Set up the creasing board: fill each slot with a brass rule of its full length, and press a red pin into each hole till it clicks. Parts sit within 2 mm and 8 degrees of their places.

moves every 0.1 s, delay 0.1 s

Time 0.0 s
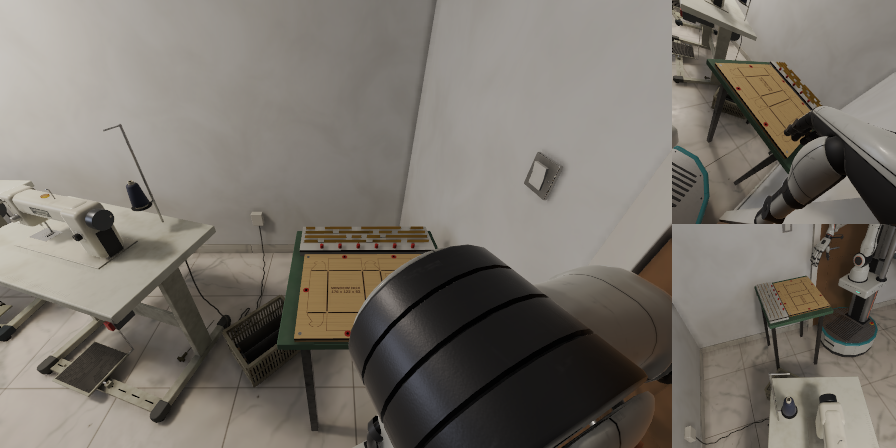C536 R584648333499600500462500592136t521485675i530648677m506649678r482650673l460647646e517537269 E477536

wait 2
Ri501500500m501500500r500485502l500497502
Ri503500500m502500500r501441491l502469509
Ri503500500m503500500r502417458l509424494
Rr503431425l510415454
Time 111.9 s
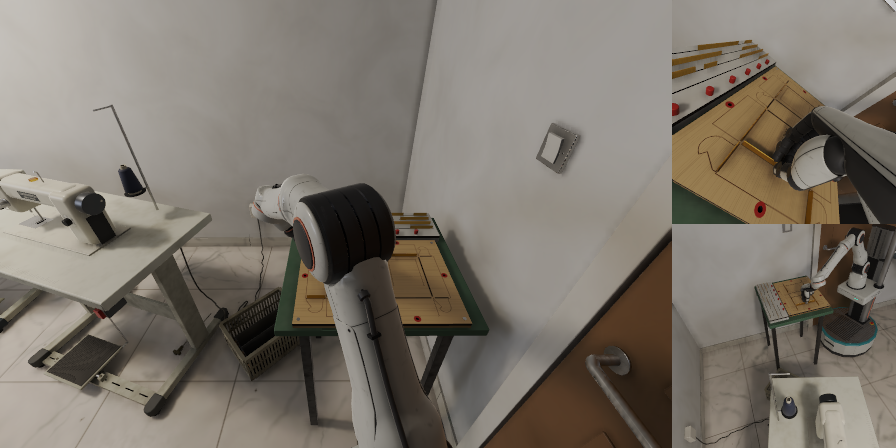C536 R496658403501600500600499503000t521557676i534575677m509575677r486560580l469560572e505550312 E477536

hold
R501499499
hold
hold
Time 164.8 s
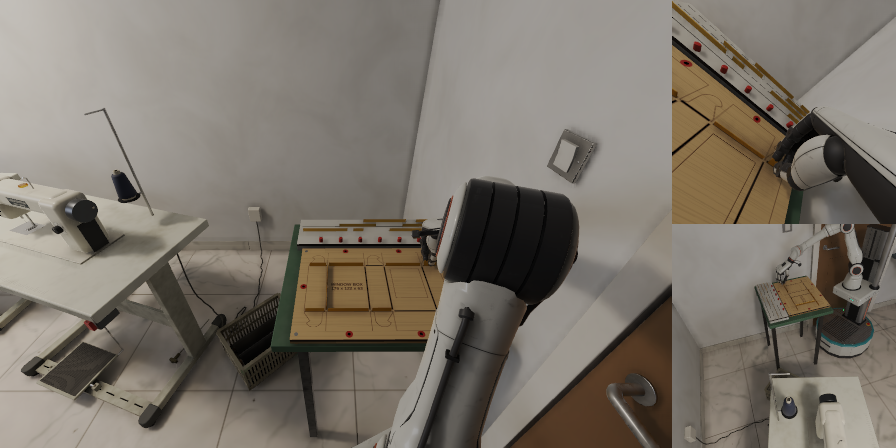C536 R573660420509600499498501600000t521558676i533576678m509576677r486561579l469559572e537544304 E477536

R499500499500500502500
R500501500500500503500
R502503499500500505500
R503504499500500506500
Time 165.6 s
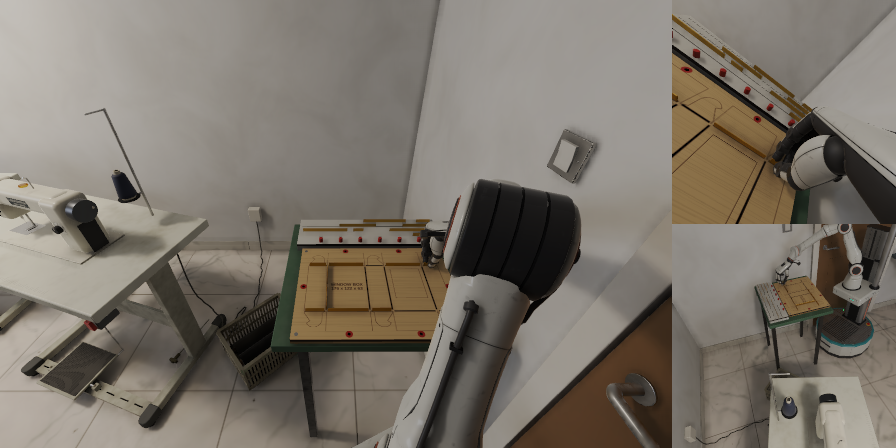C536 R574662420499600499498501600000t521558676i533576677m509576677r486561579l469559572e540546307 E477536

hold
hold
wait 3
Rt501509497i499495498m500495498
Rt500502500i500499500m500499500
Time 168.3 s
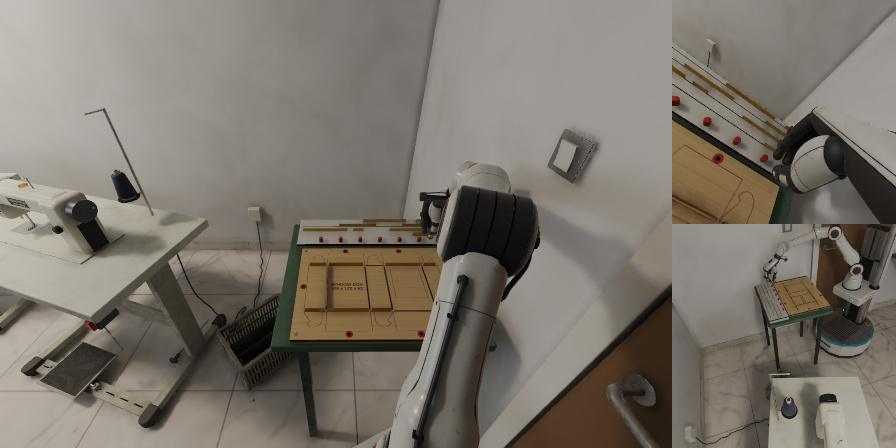C536 R578651448499600497498503600007t521553676i533581678m509581678r486557594l469556584e545558325 E477536

R506499545
R505498540502500500500
R504498534
R504500526
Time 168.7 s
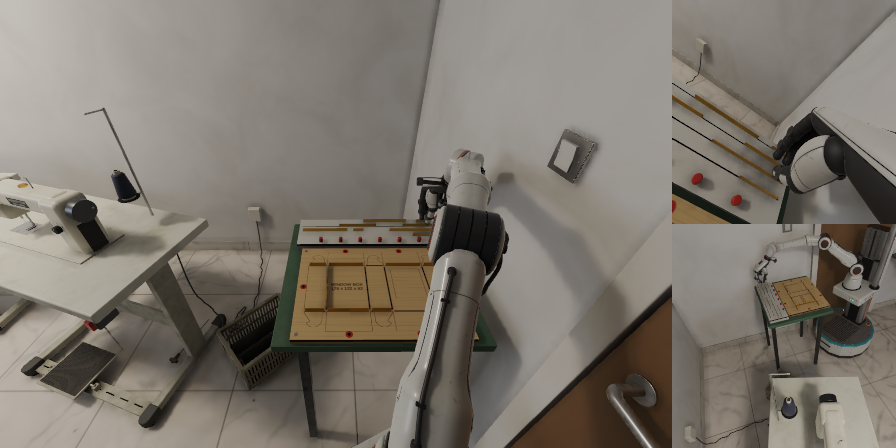C536 R584648467498600497500503600007t521553676i533581678m509581678r486557594l470555584e552576341 E477536

R503505519501500500500
R501509510
R500512503
R500512500
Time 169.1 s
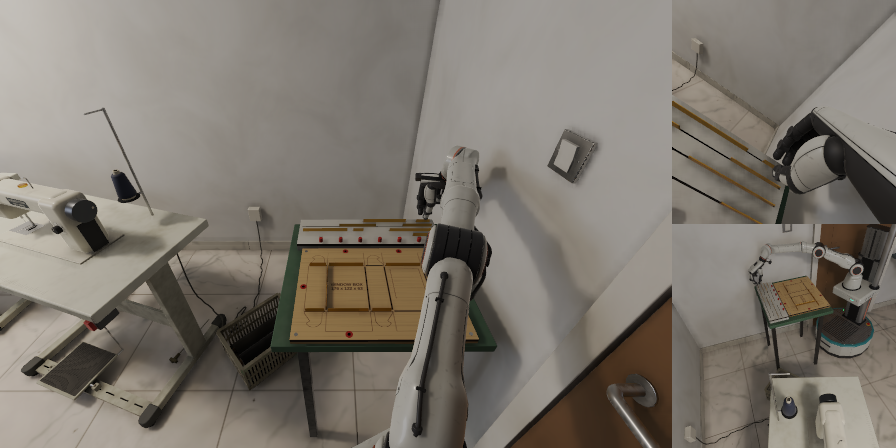C536 R585650474498600497500503600007t521553676i533581678m509581678r486557594l470555584e554586346 E477536

R500510499
R500508499
R500505499
R500503499
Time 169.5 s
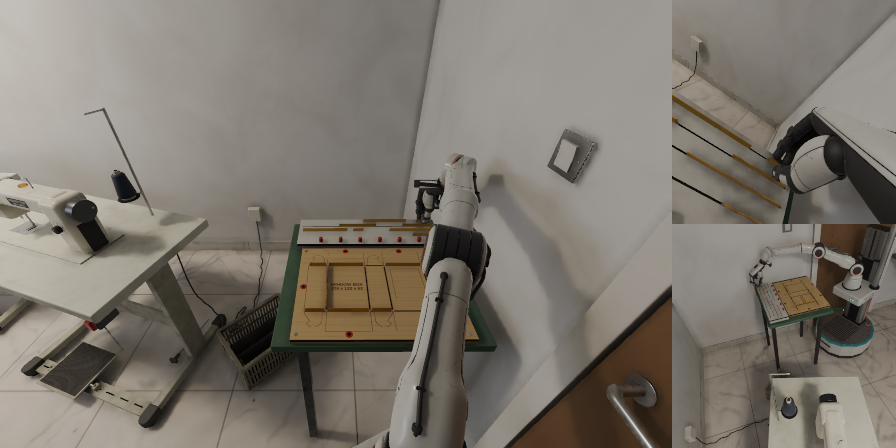C536 R585655474498600497500503600006t521553676i533581678m509581678r486557594l470555584e554586346 E477536

hold
Ri501501500
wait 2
Rt500504500i500497500m500496500
hold
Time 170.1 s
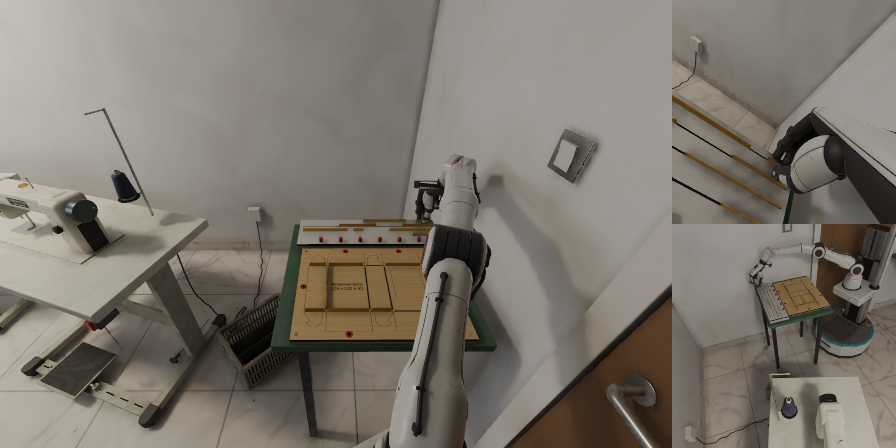C536 R581659477498600498499502600006t522553676i534580678m509580678r486557594l470555584e551590349 E477536

Rt500505500i500496500m500495500
Rt500506499i500496500m500496500
Ri500496500
Rt500506498i499500500m500498499r500500499
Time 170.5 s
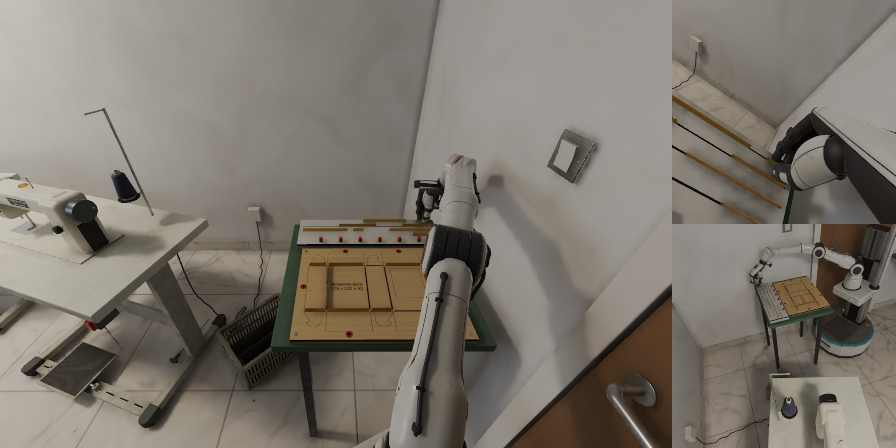C536 R581659477498600497499503600000t522555677i534576678m509576678r486557594l470555584e551590349 E477536

Rt501513495i498497498m499496497r500500496l500501497
Rt502519493i498494497m499493496l501501496
Rm499492496r500500496
Ri499493497r500500496l501501496
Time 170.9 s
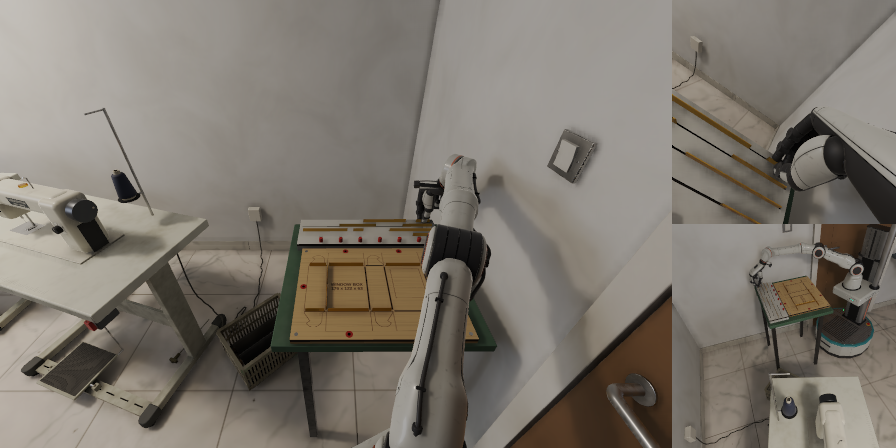C536 R581659477498600498499502600000t521557676i533576677m509575677r486557590l470556581e551590349 E477536

Rr500500496
Rr500501496l500501497
Rr500501496l500501497
R500501498
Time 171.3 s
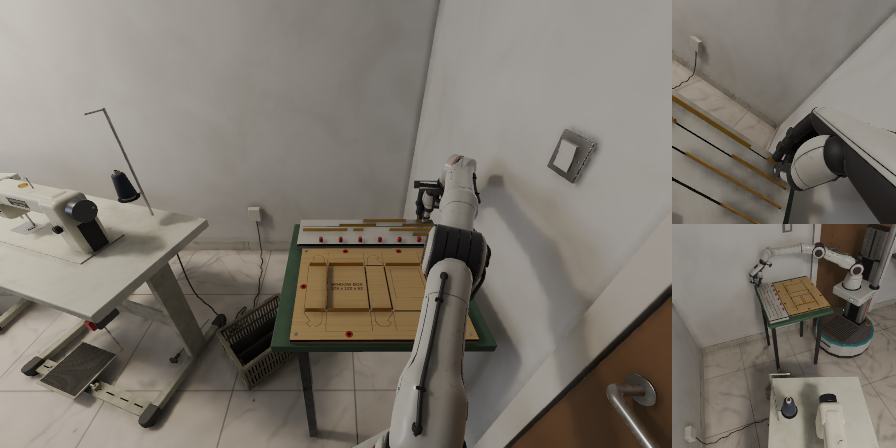C536 R581659477498600498499502600000t522557676i534575677m509575677r486557586l470557578e551590349 E477536

R500500498r500501496l500501497
R499497498
R499492498t501517494r499501497l500501497
R499484499
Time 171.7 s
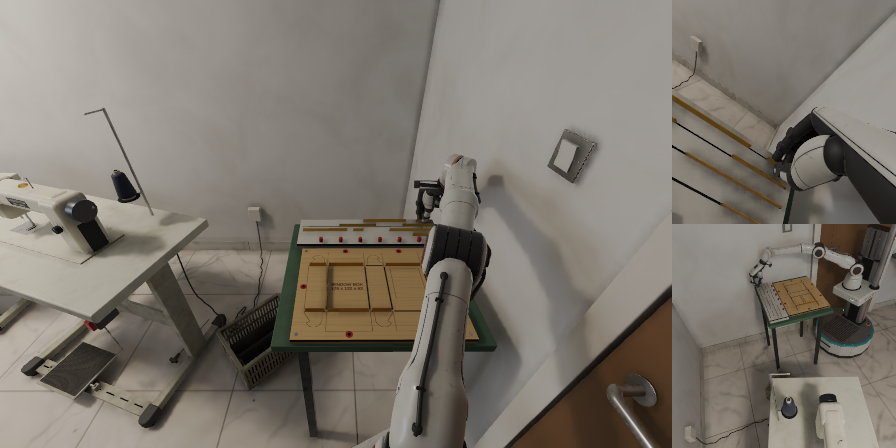C536 R585655474498600497500503600000t522557676i534576677m509575677r486558581l469559574e554586346 E477536

R500477499r499502498
R497478496
R493484491
R487491486500500499500
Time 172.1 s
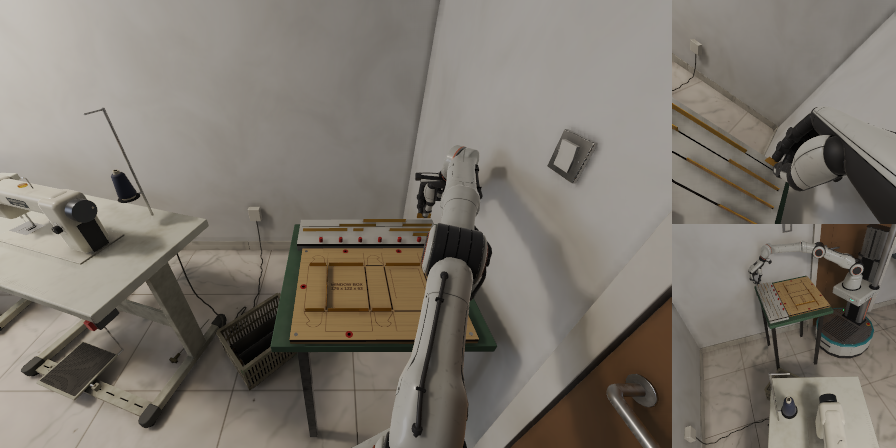C536 R584647473498600498500502600000t521557676i534576677m509575677r485560579l469559572e553582344 E477536

R481495480
R476498475500500499500
R472499469500500498500
R468499465
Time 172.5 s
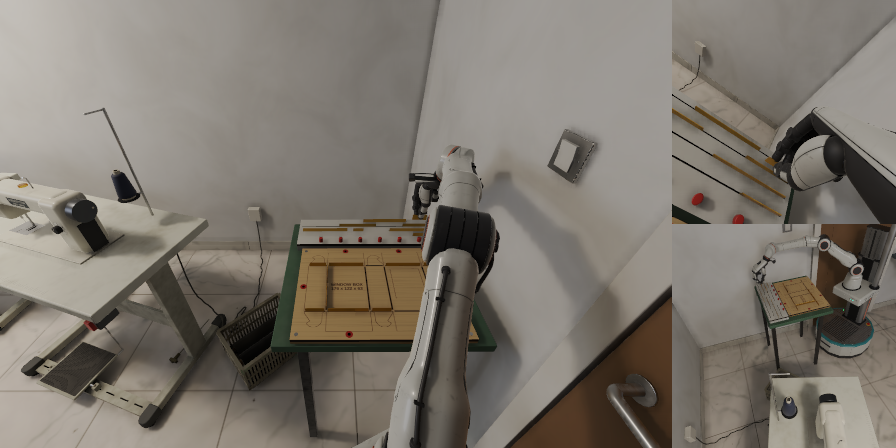C536 R576646465500600498500502600000t521557676i534576677m509575677r485560579l469559572e546563333 E477536

R466499463500500499500
R465500463500499498500
R465500463
R465500463499500499500
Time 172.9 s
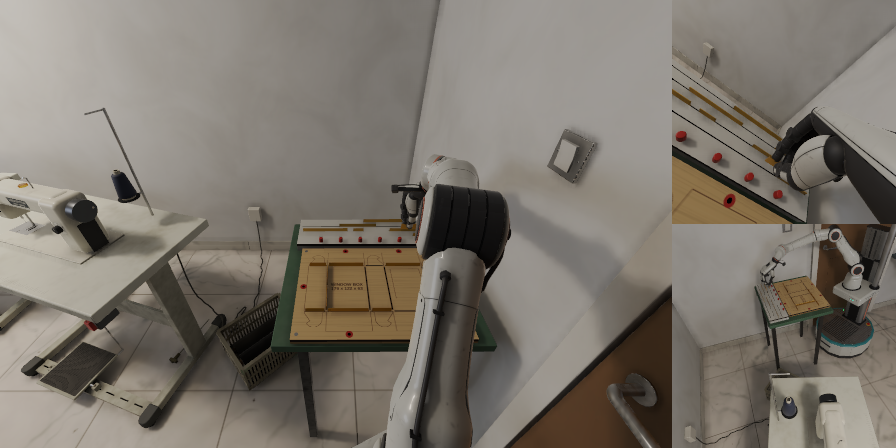C536 R558649452503600500499500600000t521557676i534576677m509575677r485560579l469559572e535552320 E477536

R466500463498500499500
R465500462498500499500
R465500463499500498500
R466501464
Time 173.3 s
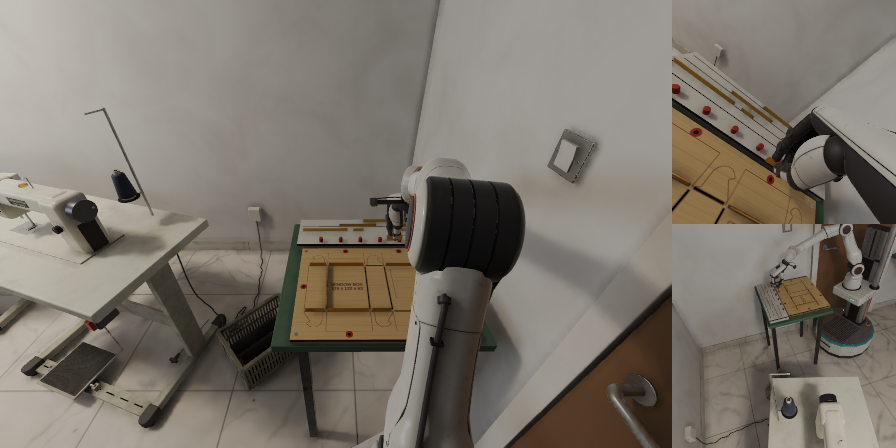C536 R543649435506600500499500600000t521557676i534576677m509575677r485560579l469559572e528544305 E477536

R468503466499499499500
R473506470
R480509478
R488510488498500500500
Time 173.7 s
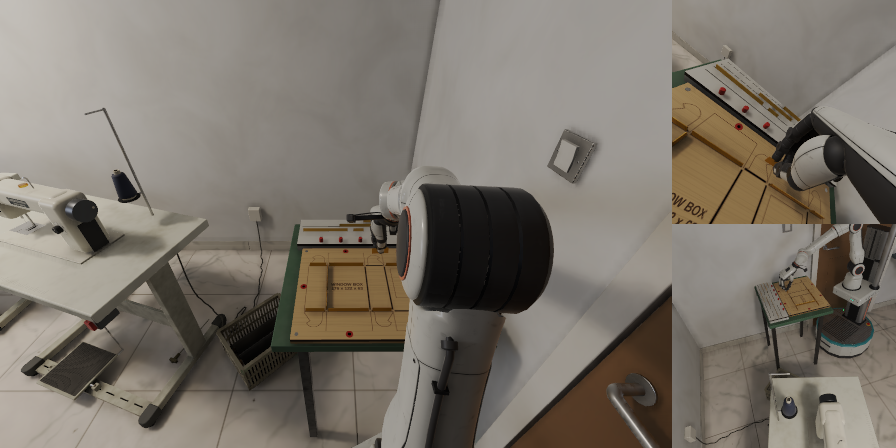C536 R531651423508600501499499600000t521557676i534576677m509575677r485560579l469559572e525540296 E477536

R495511495
R498509498499500500500t501516494m499491495r500502500
R500507499
R500504499
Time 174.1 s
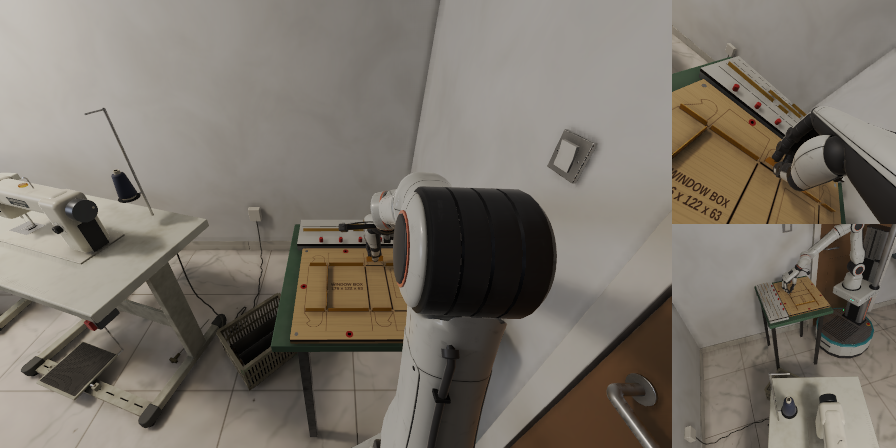C536 R528655419508600499499501600000t521557676i534576677m508575677r486561580l469559572e524540296 E477536

hold
hold
R501499500
hold
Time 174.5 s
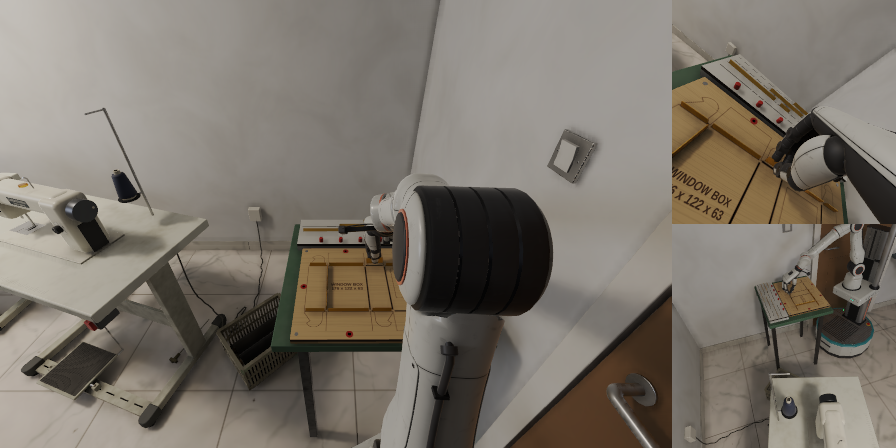C536 R528656419508600499499501600000t521557676i534576677m508575677r486561580l469559572e524540296 E477536

hold
R500502499
R501504500
R501505500
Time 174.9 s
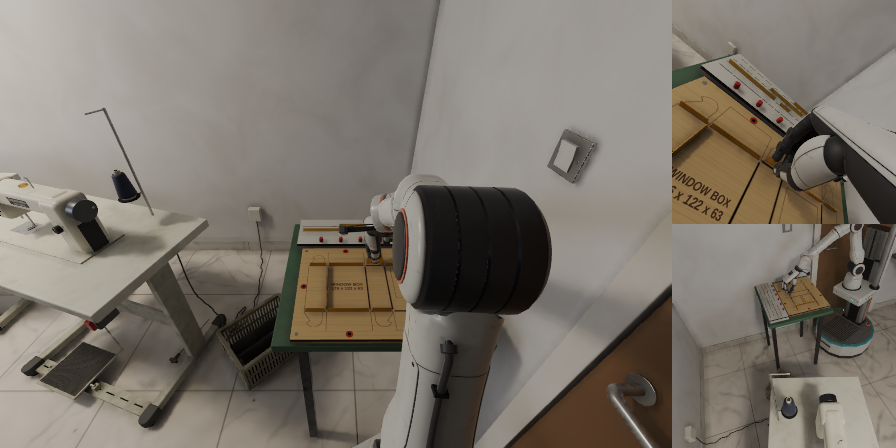C536 R528657419508600499499501600000t521557676i534576677m508575677r486561580l469559572e524540297 E477536

R501503500
R500503499
R500502499
R500501498
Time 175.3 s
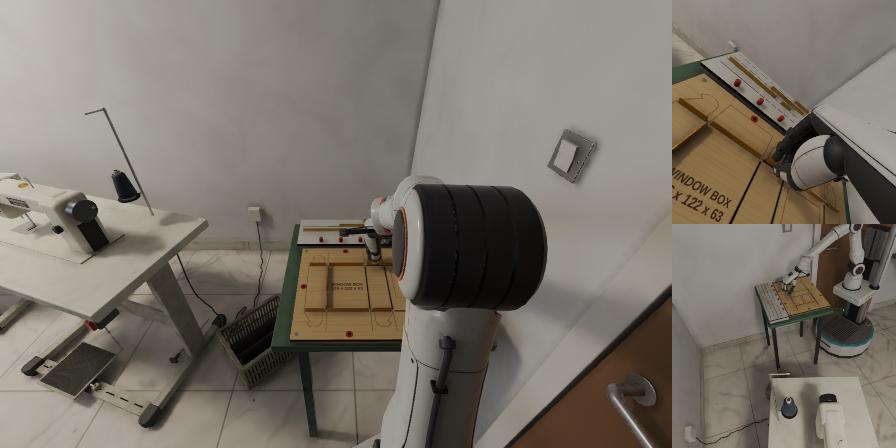C536 R528659419508600499499501600000t521557676i534576677m508575677r486561580l469559572e524541298 E477536

R500500498
R499500498
R499500499500499501500
R500500500500499502500
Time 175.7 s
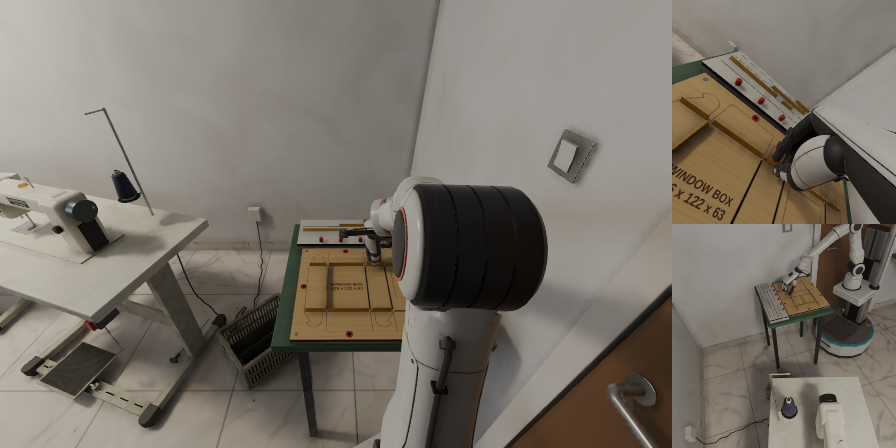C536 R528659419507600499498501600000t521557676i534576677m508575677r486561580l469559572e524541298 E477536

R501502499500500504500
R502504499500500506500
R503504500500500505500
R503504500500500504500
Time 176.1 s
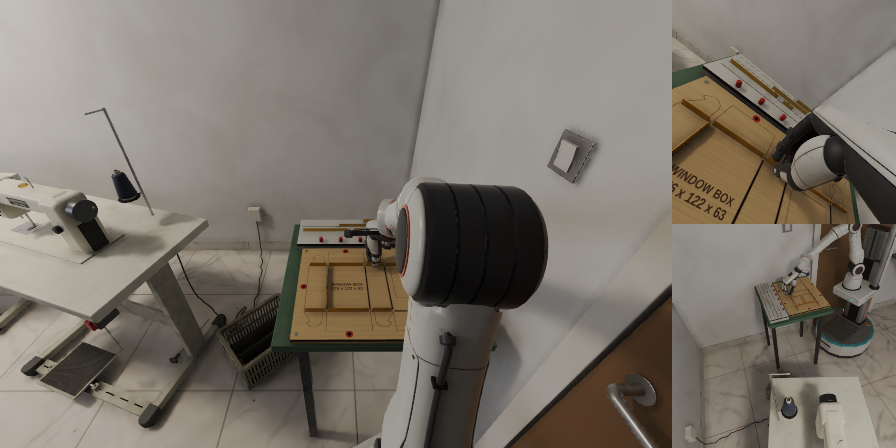C536 R528661419501600499498501600000t521557676i534576677m508575677r486561580l469559572e526541299 E477536

R501504499
R501502499501501501500
R500499499500500500500
hold
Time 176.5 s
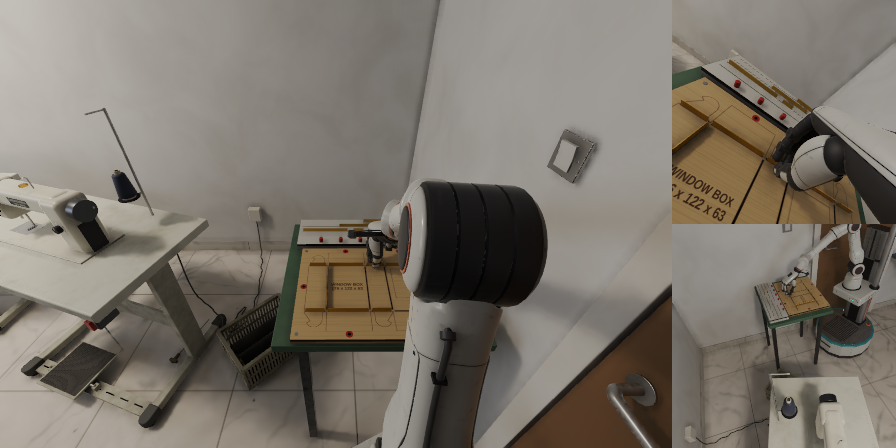C536 R529662419499600499498501600000t521557676i534576677m508575677r486561580l469559572e526541300 E477536

hold
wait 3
Rt501512496i498494498m500493497
Rt500505499i499498499m500497499
Rt500499500i500501500m500501500
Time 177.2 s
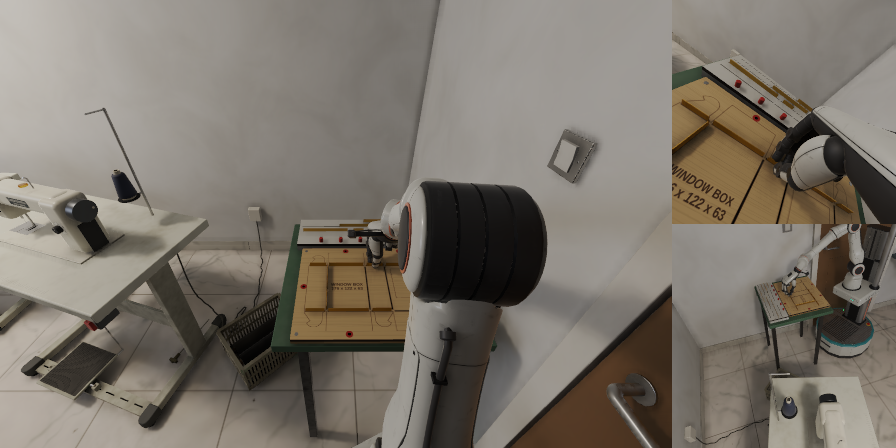C536 R529662419499600499498501600000t521557676i533576677m509575677r486561580l469559572e526541300 E477536

Rt500499500
Rt500498500i500502500m500502500
hold
Ri500501500
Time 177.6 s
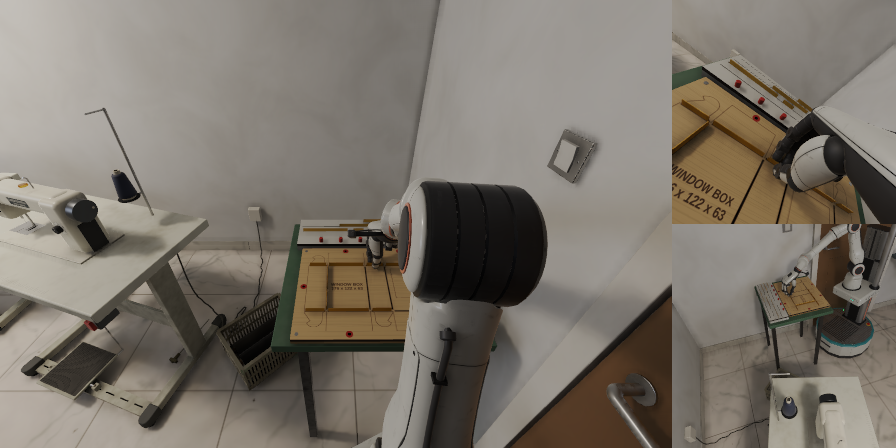C536 R529662419499600499498501600001t521555676i533578677m509578677r486561580l469559572e526541300 E477536

hold
hold
R500495499t500499500
R500490499
R500482499501501500500t500499500m500501500r501499502l499499502
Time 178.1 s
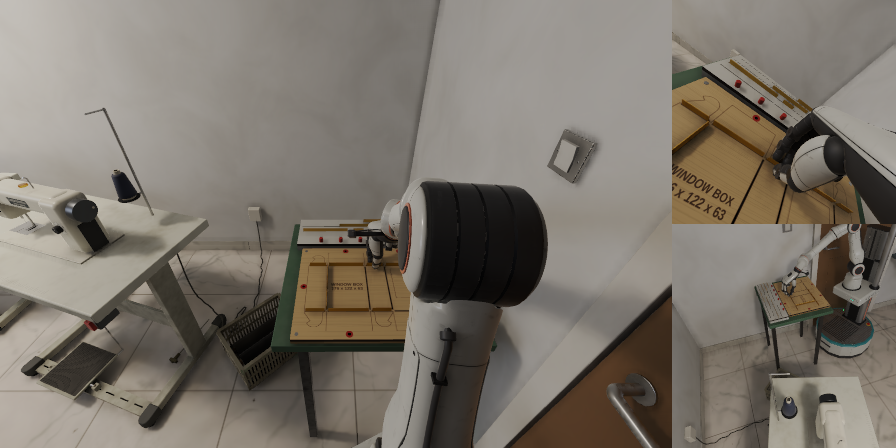C536 R529660419499600499498501600002t521554676i533578677m509578678r486561580l469559572e526541299 E477536

R500476500t500499500i500501500m500502500r501497508l500497508
R499478504t500499500m500502500r500498505l500498505
R497486510i500502500r499498509l502497505
R494493521t500499500r499498507l502498504
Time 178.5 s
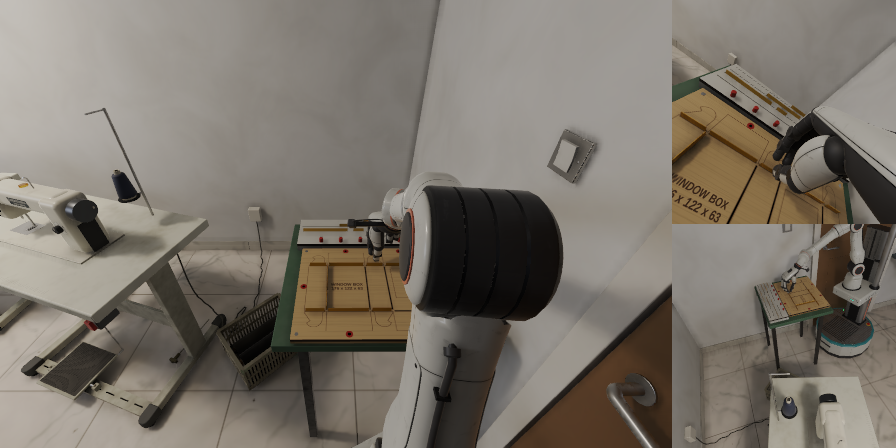C536 R528652421499600500499500600005t521553676i533579677m509580677r486559586l468557578e525540296 E477536

R492497533499500500500i500501501r500499506l502498504
R490499541r500500503
R489499545m500501500l500500502
R489499546l500501502
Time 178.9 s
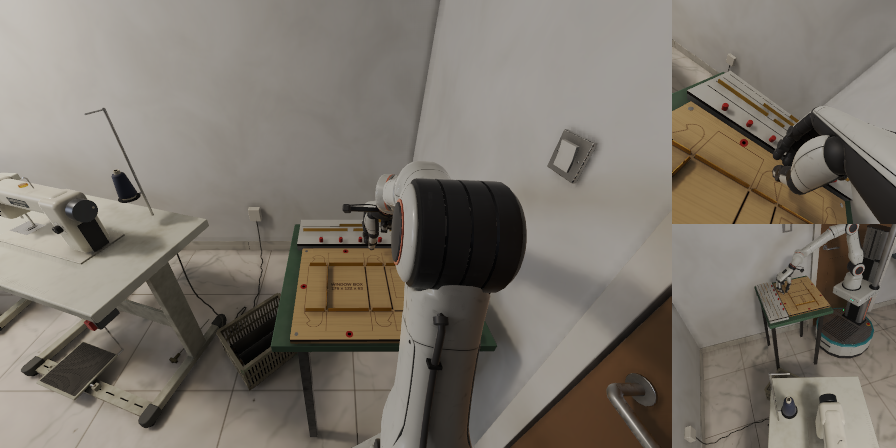C536 R524651436499600498499502600006t521552676i533581678m509580678r486557593l470554582e525546311 E477536

R489499544501500500500
R490498543501500500500
R491499538
R493502527
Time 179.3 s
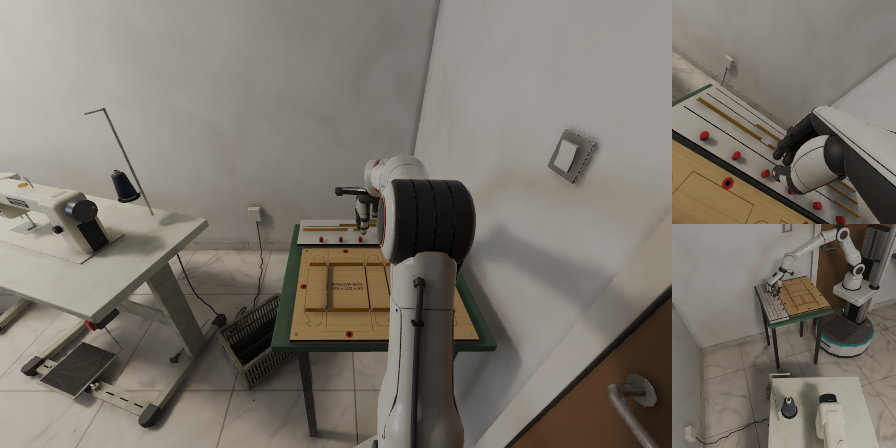C536 R520651455499600497499503600007t521553676i533581678m509581678r486558594l470555584e524555326 E477536

R496506516
R498510507
R499513502
R500513499
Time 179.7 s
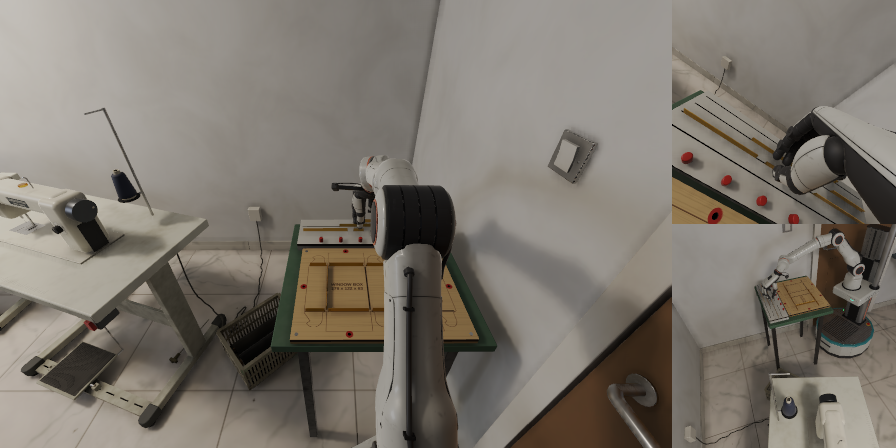C536 R518654462499600497499503600007t521553676i533581678m509581678r486558594l470555584e523559331 E477536

R500511499
R500508499500500500500
R500506499
Rm501502502
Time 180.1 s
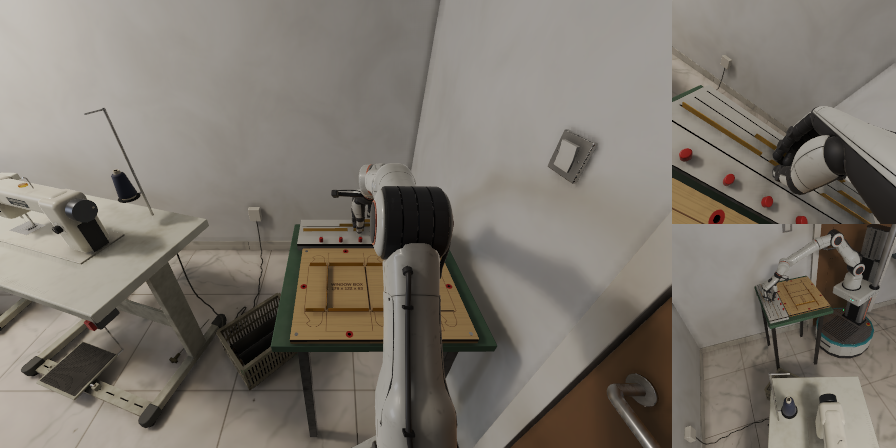C536 R518659462499600498499502600006t521553676i533581678m509579676r486558594l470555584e523560332 E477536

hold
Rm501504503
R500504498m500505503
Rt500501500i500497500m500502502
Rt500504500i500495500m500497501
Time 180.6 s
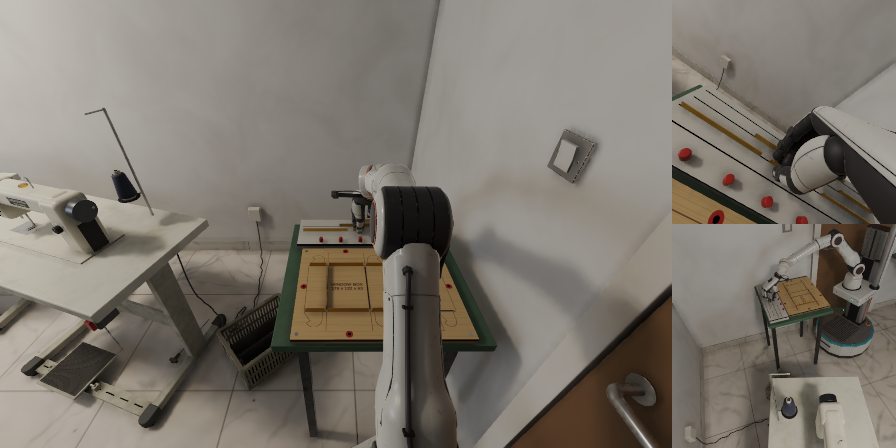C536 R518659462499600499499501600004t521553676i533580678m509577677r486558594l470555584e523560332 E477536

Ri500494500
Rt500504500i500495499m500497500
Rt501505499i499497499m500499499
Rt502512496i499496498m499496497r500500496l500501497
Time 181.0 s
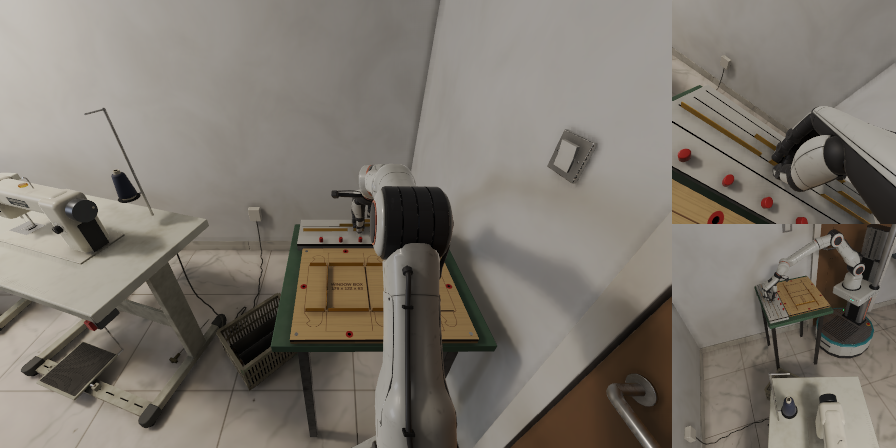C536 R518659462499600499499501600000t521555677i534575678m509575678r486558594l470555584e523560332 E477536

Rt502518493i498493496m499492495l501501496
Rm499492496r500500496
Ri498491497m500491496r500500496l501501496
Rr500500496
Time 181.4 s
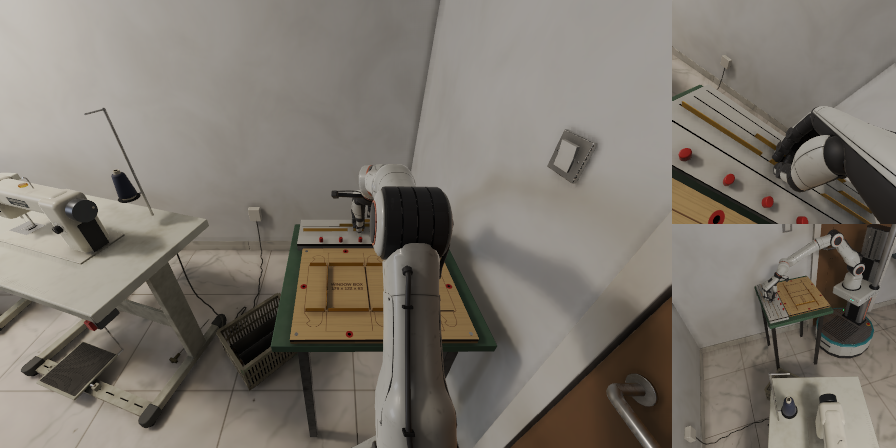C536 R518659462499600498499502600000t521557676i533575677m509575677r486558589l470556580e523560332 E477536

Rr500501496l500501497
Ri498493497r500501496l500501497
R500502498
R500501498t502517494r500501496l500501497
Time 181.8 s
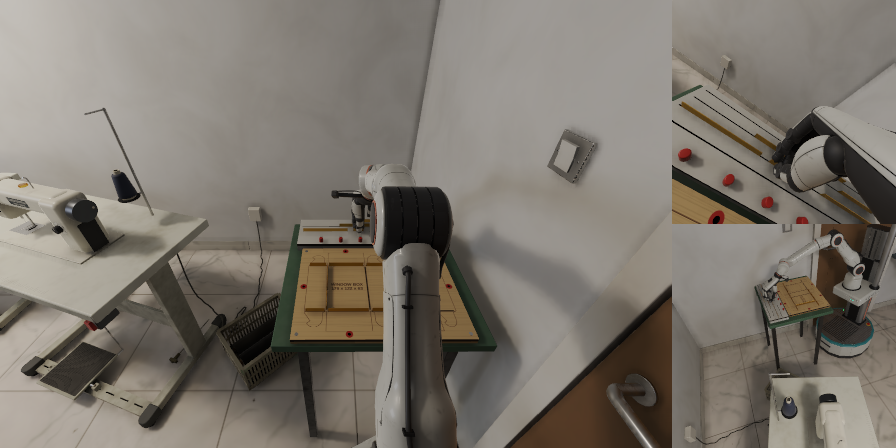C536 R518659462499600498499502600000t521556676i533574678m510574677r486558584l470558576e523560332 E477536

R500497498
R500492498
R500483498r499502498l500501498
R501476498
